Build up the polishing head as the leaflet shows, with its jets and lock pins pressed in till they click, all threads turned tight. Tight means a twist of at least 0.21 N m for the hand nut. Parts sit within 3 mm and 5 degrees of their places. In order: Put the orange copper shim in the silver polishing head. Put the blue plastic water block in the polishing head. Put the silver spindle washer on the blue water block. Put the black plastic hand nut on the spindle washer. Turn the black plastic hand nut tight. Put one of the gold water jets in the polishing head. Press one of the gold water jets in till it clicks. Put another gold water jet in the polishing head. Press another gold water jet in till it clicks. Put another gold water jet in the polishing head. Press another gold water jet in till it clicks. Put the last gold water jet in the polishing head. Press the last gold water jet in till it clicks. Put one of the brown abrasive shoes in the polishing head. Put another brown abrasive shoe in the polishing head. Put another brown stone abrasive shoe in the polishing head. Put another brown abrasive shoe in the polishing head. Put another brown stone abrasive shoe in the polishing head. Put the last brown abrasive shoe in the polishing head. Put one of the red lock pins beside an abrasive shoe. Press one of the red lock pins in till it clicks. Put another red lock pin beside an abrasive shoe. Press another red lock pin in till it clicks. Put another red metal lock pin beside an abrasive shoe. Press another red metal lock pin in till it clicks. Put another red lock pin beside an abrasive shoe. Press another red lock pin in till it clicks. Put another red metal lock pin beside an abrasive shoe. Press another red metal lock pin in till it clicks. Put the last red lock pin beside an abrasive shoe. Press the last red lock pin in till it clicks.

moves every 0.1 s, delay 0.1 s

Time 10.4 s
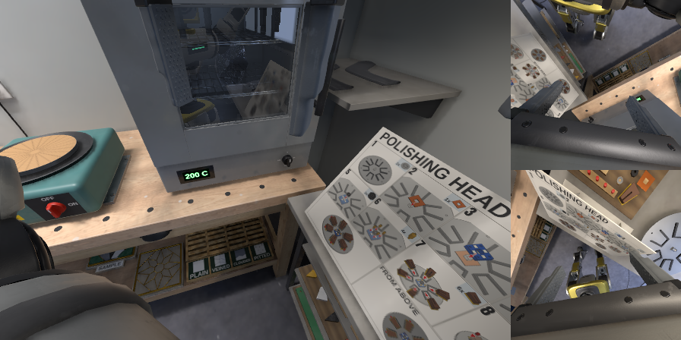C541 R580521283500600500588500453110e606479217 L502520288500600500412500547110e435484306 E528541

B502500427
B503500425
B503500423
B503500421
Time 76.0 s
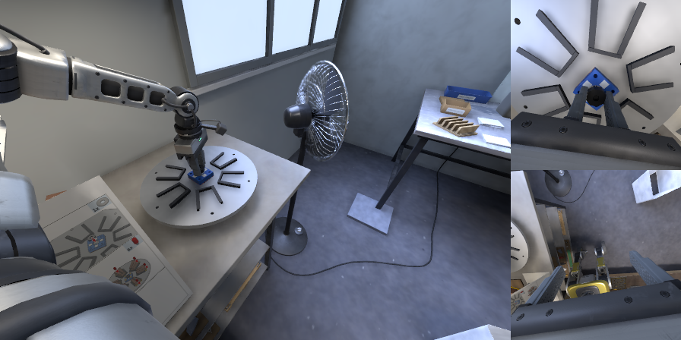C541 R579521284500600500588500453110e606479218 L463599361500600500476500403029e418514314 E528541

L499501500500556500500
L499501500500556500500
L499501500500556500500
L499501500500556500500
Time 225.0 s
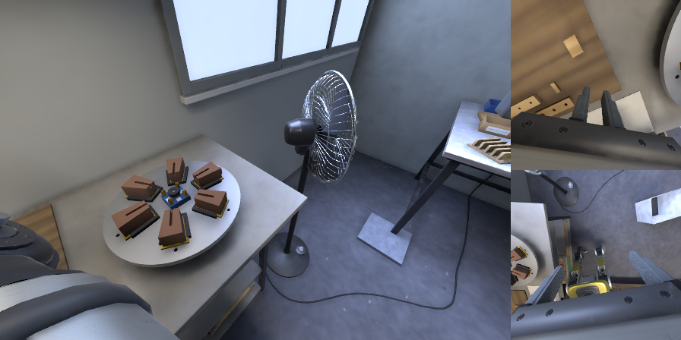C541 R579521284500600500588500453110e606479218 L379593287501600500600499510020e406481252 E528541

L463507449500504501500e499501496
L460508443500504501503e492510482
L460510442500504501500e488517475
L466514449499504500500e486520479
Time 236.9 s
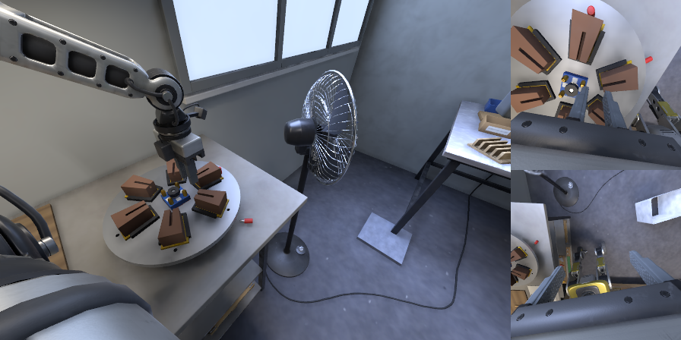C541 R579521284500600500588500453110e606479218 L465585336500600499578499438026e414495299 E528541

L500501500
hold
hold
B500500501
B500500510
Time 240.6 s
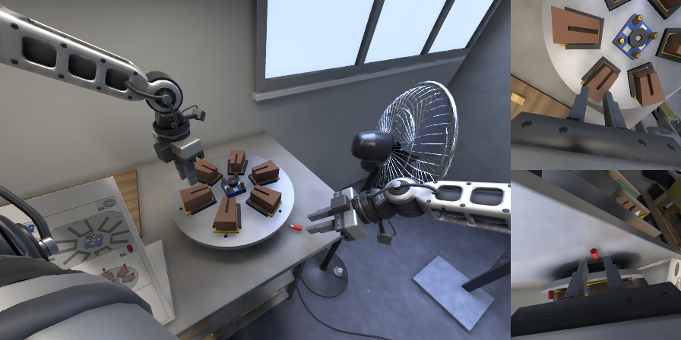C541 R542610320432571519472500404028e609530257 L465585336500600500579500438026e414495300 E528541

hold
R500500500500501500500
hold
R500500500500500500500
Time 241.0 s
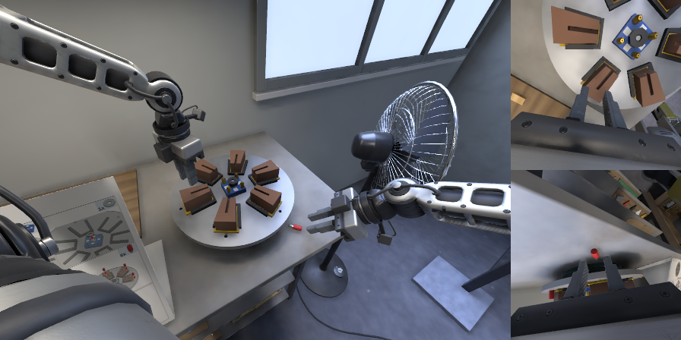C541 R542610320432571520471500404028e609530257 L465585336500600500579500438026e414495300 E528541

R500500501
R495504503500499500500
R490509504500498500500
R488511504
R489511504
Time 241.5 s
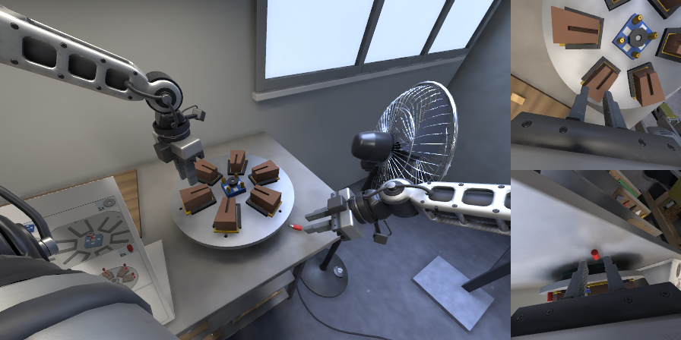C541 R540612321432571519473500404028e607532259 L465585336500600500579500438026e414495300 E528541

R490510503
R491509502
R495506502
hold
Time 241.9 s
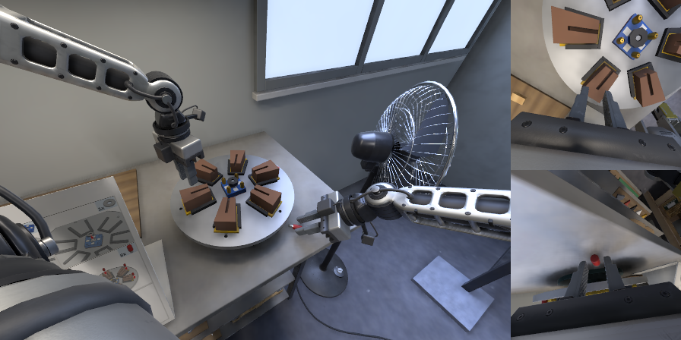C541 R536616322432571519473500404028e604536262 L465585336500600500579500438026e414495300 E528541

R500501500
hold
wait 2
R500500500500500500472
hold
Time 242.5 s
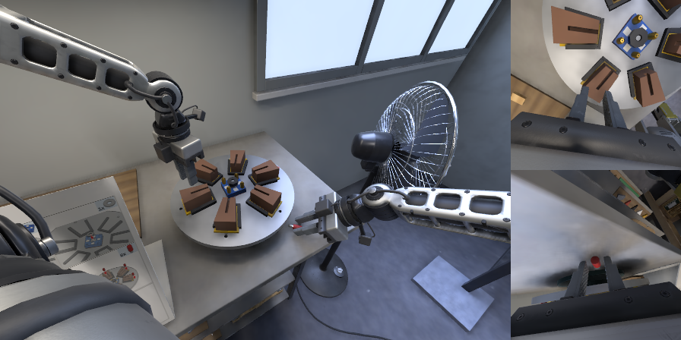C541 R535617323432571519473500404028e603536262 L465585336500600500579500438026e414495300 E528541

hold
hold
hold
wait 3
R503492499
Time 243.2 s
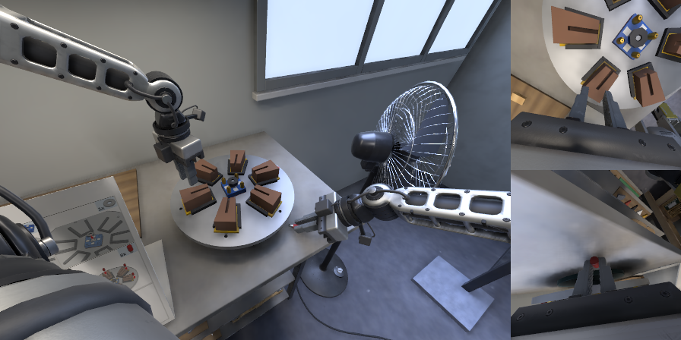C541 R535617323432571519473500404012e603536262 L465585336500600500579500438026e414495300 E528541

R507478497
R508469498494508502500
R503469500482521506500
R498472501472532510500e494466500
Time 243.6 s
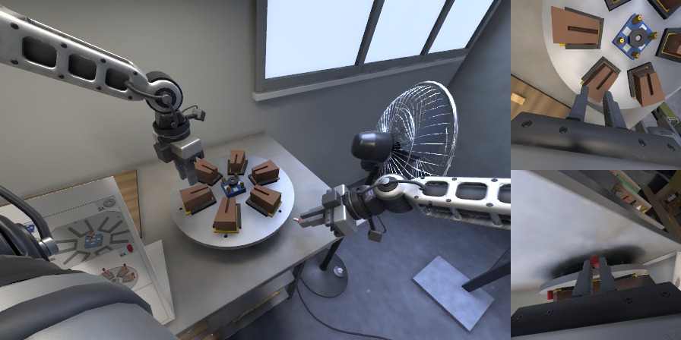C541 R538607322432571520464492407012e606530260 L465585336500600500579500438026e414495300 E528541

R494475502467538511500e489465502
R494479503466541511500e487468502
R494483502465541512500e485472503
R495488502466541513500e485477503
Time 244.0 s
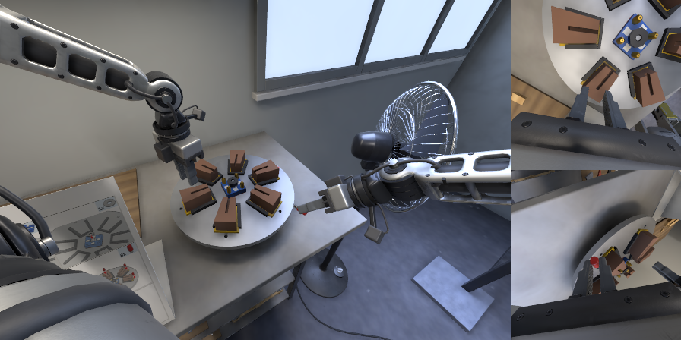C541 R535596323434570525426443465012e600513261 L465585336500600500579500438026e414495300 E528541

R495493503466541514500
R496497502466541515500
R497499502467541515500
R497500502467540515500
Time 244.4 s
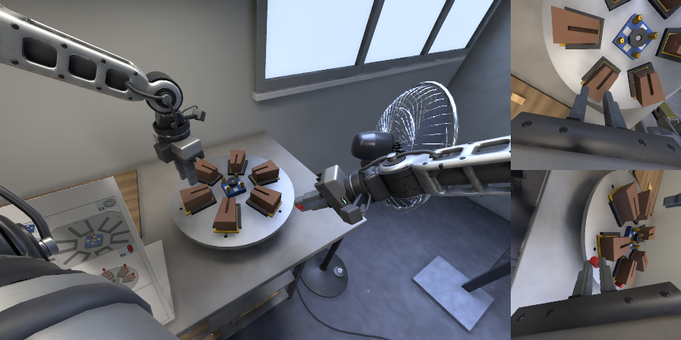C541 R534594324435570529439429534012e596507261 L465586336500600500579500438026e414495300 E528541

R496500502467540516500
R496500502467541517500
R496500502468541517500
R496501502469540517500e495497501
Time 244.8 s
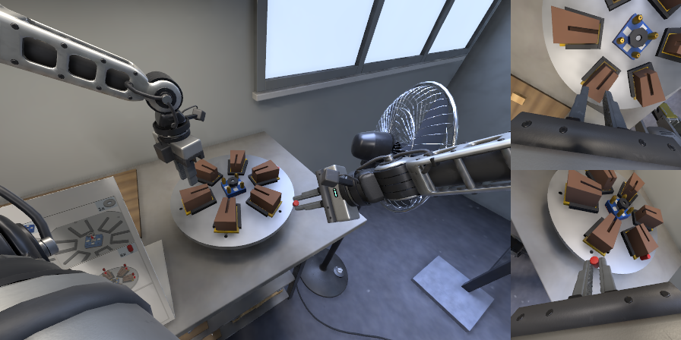C541 R532594325438570534502458591012e589503263 L465586336500600500579500438026e414495300 E528541

R495502502470539517500e495499502
R493503502475532514500
R490504502484520509500
R488505504492510505500
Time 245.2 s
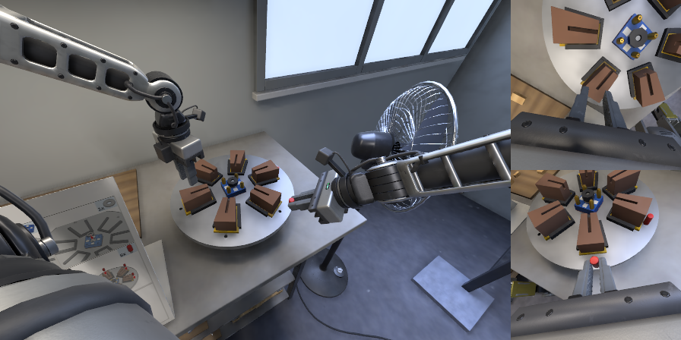C541 R529595326440571537548494588012e587502264 L465585336500600500579500438026e414495300 E528541

R485507504
R487506504
R493503501500500500500
hold
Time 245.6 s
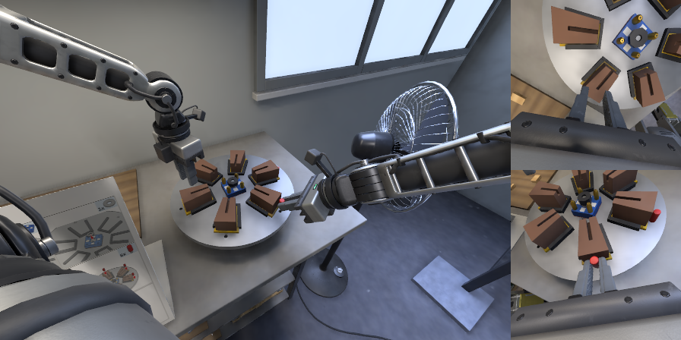C541 R524598327440571537553500585012e583505267 L465586336500600500579500438026e414495300 E528541

hold
hold
R500504501
R500508501
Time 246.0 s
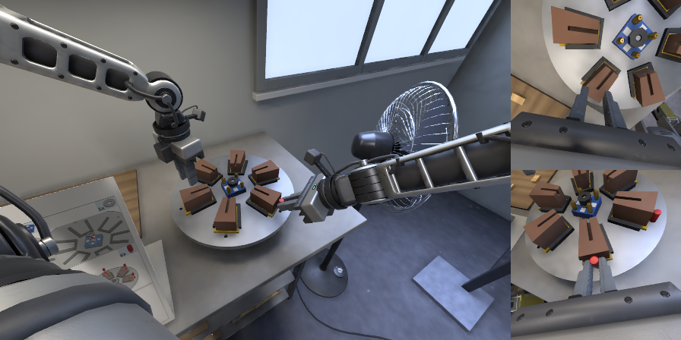C541 R524598327440571537553500585012e583505267 L465585336500600500579500438026e414495300 E528541

R500509500
R500508500
R500505500
hold
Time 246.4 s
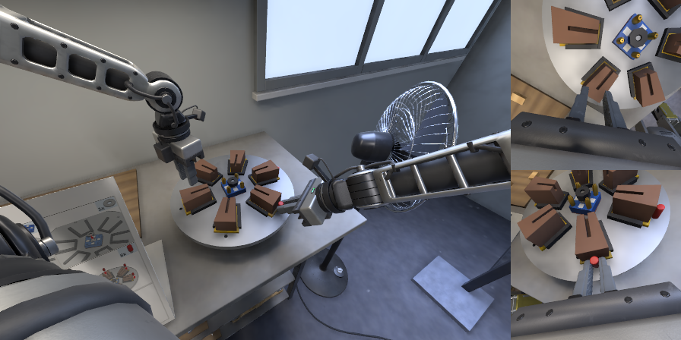C541 R524601327440570537553500585012e584508268 L465585336500600500579500438026e414495300 E528541

hold
R500505500
R500507500
R500505500
R500502500
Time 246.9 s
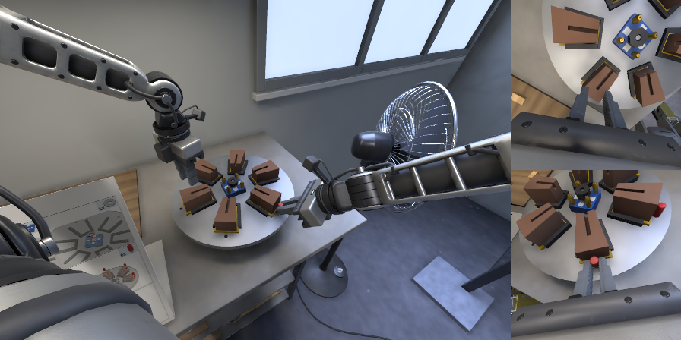C541 R524602327440570538552500585012e585509268 L465585336500600500579500438026e414495300 E528541

hold
hold
R500502500500500500512
hold
hold
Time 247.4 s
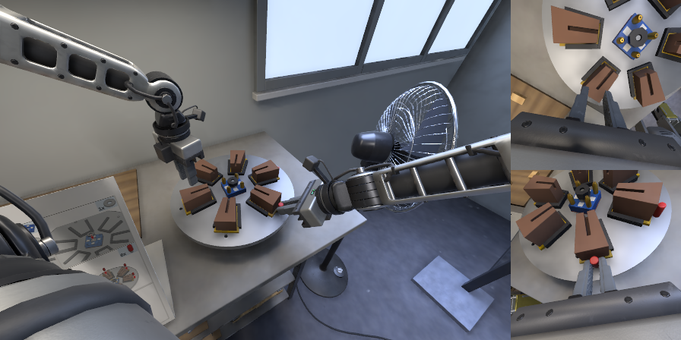C541 R524602327440570538552500585012e585509268 L465585336500600500579500438026e414495300 E528541

hold
hold
Re503501499
Re508505498
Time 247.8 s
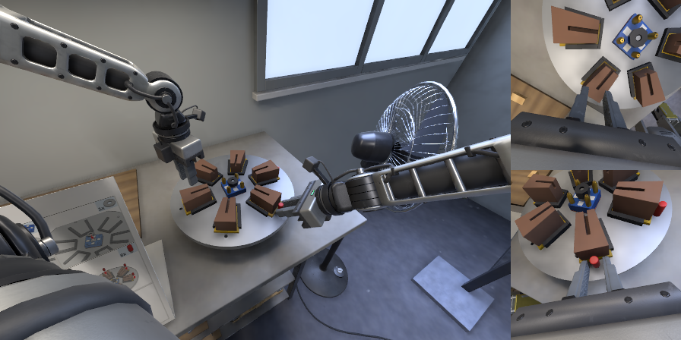C541 R524603327440570538553500585024e586510268 L465585336500600500579500438026e414495300 E528541

Re511507497
Re510508498
Re508506498
Re507505498
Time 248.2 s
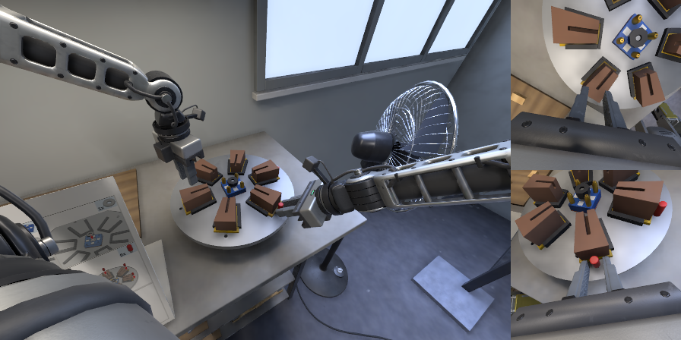C541 R524603327440570537552500585024e589512267 L465585336500600500579500438026e414495300 E528541

Re507506498
Re507506498
Re506504498
Re505505499
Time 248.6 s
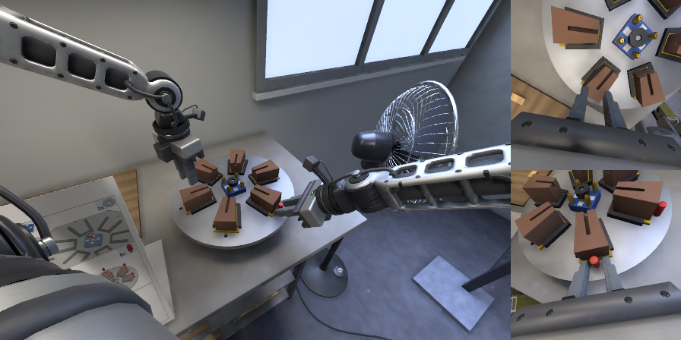C541 R524602327440570538553500585024e592515266 L465585336500600500579500438026e414495300 E528541

Re506505498
Re506506498
Re506506498
Re506507498
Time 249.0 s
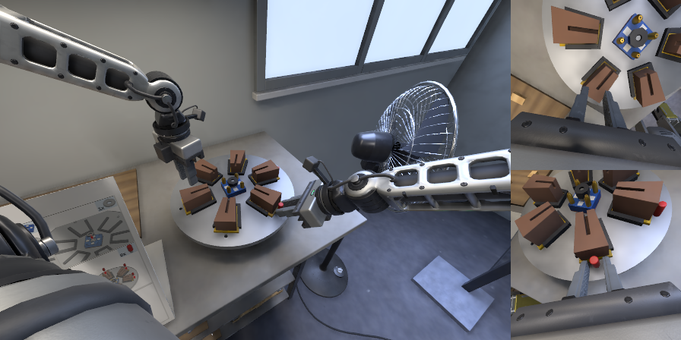C541 R524602327440570538553500585024e594517266 L465585336500600500579500438026e414495300 E528541

Re506507498
Re506508498
Re508510497
Re508511497
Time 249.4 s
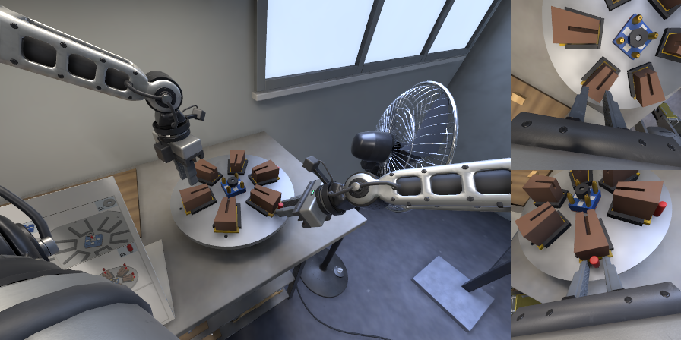C541 R524602327440570537552500585024e597520265 L465585336500600500579500438026e414495300 E528541

Re508513497
Re509515496
R500500500499500499500e509515495
R502494499496500494500e500499500
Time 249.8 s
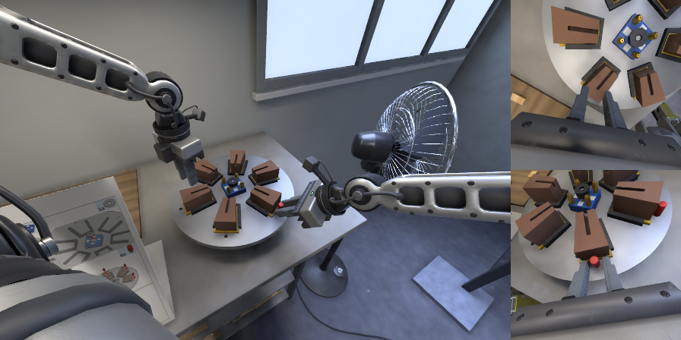C541 R524602327440571537553500585024e602527263 L465585336500600500579500438026e414495300 E528541

R505487498492500487500e487474505
R504486498488500480500e471462512
R501491499485500476500e460469516
R500494501484500474500e452478518
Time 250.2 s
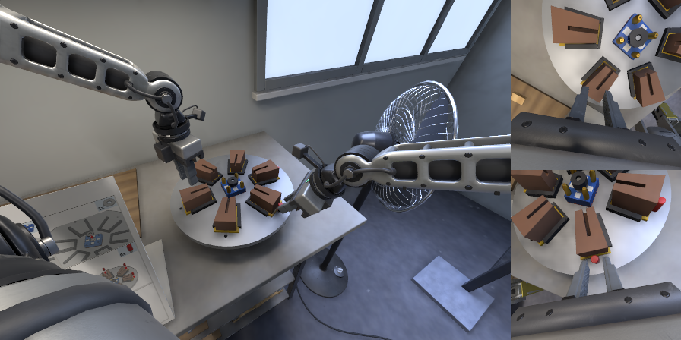C541 R525598326458587526553500585024e596518266 L465585336500600500579500438026e414495300 E528541

R499496501484500474500e447488518
R499497500486500476500e453500515
R499498499488500480476
R500499500492500488500
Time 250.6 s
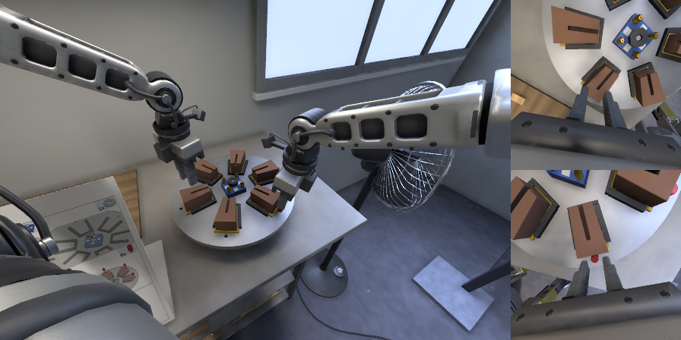C541 R525596327493600505553499585024e575513273 L465585336500600500579500438026e414494300 E528541

R500500500497500495500
hold
R500501499500500500500
R500506500
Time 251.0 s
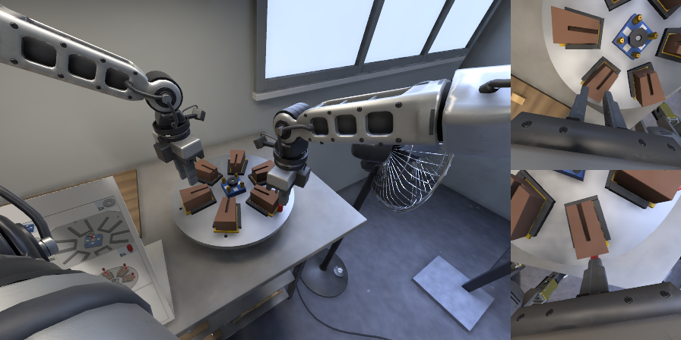C541 R525596327500600500553500585000e567515275 L465585336500600500579500438026e414495300 E528541

R500513500
R500516500
R499517500
R499518500
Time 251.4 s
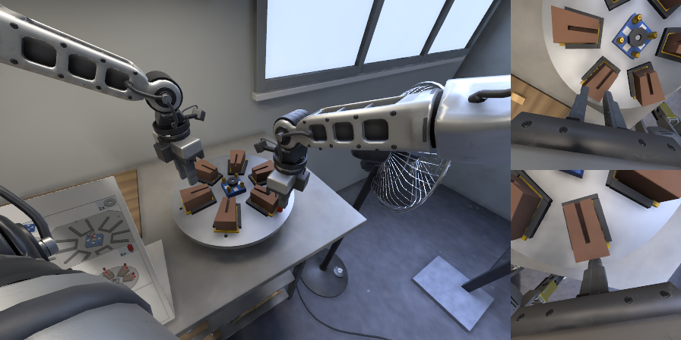C541 R525600327500600501553499585000e567516276 L465585336500600500579500438026e414495300 E528541

R500501501500500500510
R500501501500500500505
hold
hold
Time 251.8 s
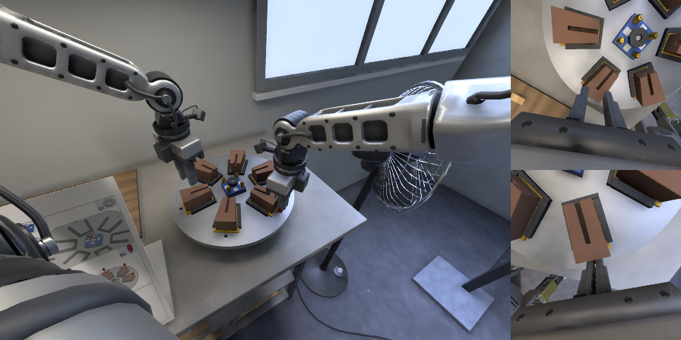C541 R525599327500600500553500585000e567517275 L465585336500600500579500438026e414495300 E528541

hold
R502490500
R505477499
R514466492
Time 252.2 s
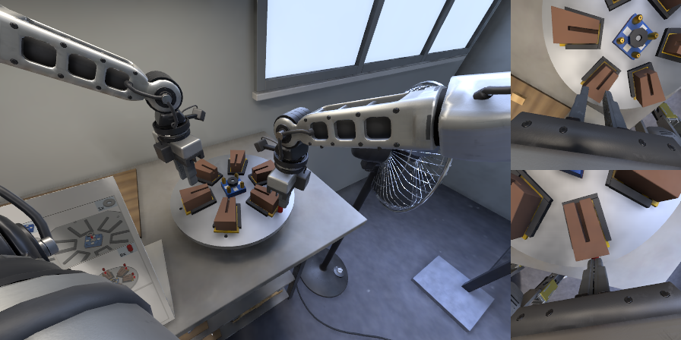C541 R525596327500600500553500585000e567516275 L465585336500600500579500438026e414495299 E528541

R524462485500499501514
R533467479502494505500
R539476475503489508526
R543484473503487509500
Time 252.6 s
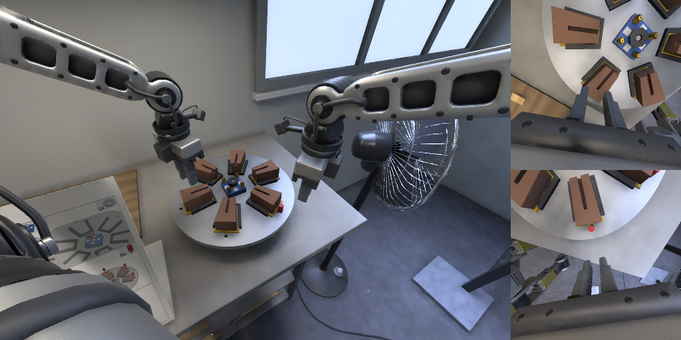C541 R539581318493600503545500589027e587502264 L465585336500600500579500438026e414495300 E528541

R544489472503487510513
R544491471502488510500
R545490471502488509513
R544490471503487509500
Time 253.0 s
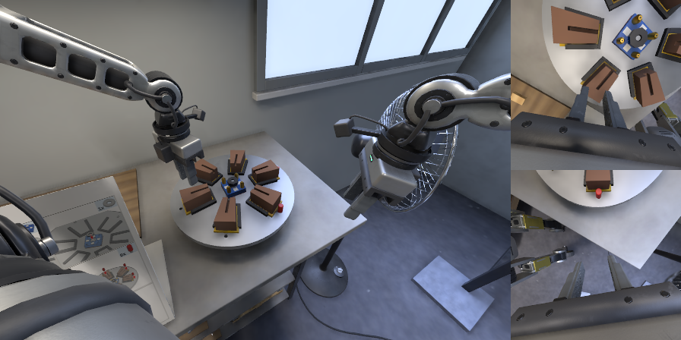C541 R559576305478597505527501596053e611504246 L465585336500600500579500438026e414495300 E528541

R542491473503488509507
R534494478502491507500
R524496485501493505500
R512497492
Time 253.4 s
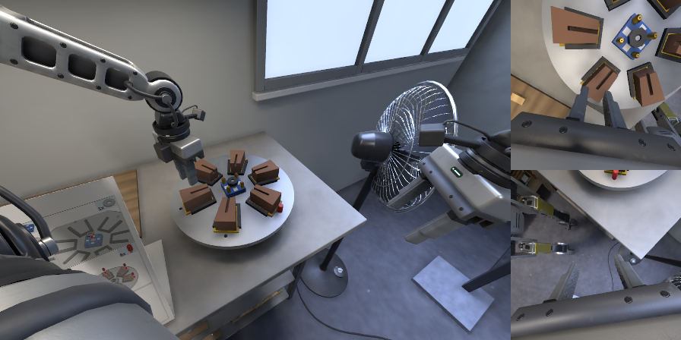C541 R572573296467594505514500599060e622509232 L464585336500600500579500438026e413495300 E528541

hold
hold
R500501501500500500500
hold
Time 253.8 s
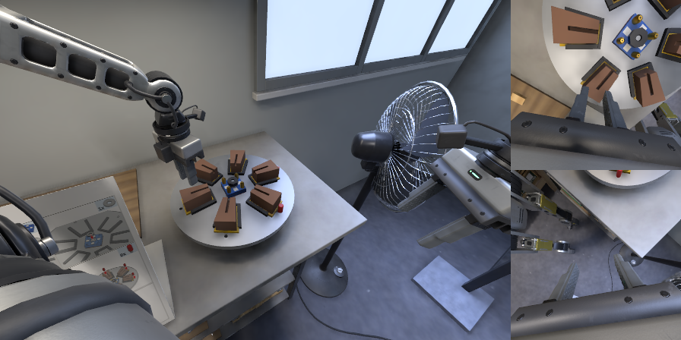C541 R574573295466594504512500599060e624510228 L465585336500600500579500438026e414495300 E528541

R500500500
L498500500500499500500
L489501498500494500500
L477502494500488500500
